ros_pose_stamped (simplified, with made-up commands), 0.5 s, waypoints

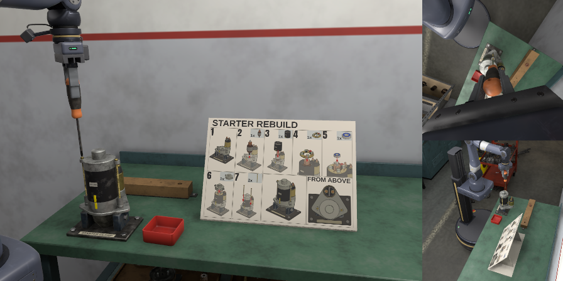R 395 -4 374, 0 0 -100, 57 82 0, 31. Camera -300 -674 495, 88 38 -27, 39 -92 -2
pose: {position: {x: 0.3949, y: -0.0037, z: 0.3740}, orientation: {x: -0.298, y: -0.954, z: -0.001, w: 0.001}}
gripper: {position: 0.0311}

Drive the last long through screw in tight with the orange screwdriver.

pose: {position: {x: 0.3961, y: -0.0077, z: 0.3741}, orientation: {x: 0.281, y: -0.960, z: 0.000, w: -0.003}}
gripper: {position: 0.0226}
